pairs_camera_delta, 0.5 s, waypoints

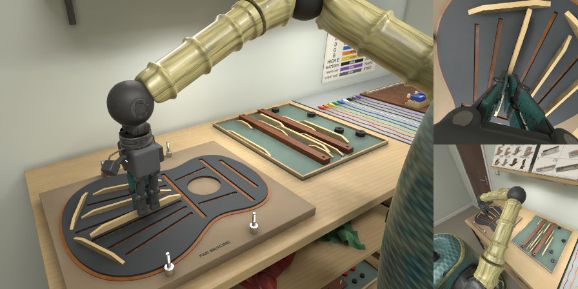R -156 128 724, 3 89 45, -62 -34 71, 6. Base. Camera 501, -2 -89 -45

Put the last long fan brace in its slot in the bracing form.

position x=+1 y=+10 z=+4 grip=-6 | base forward=+0 left=+0 turn_left=+0.0
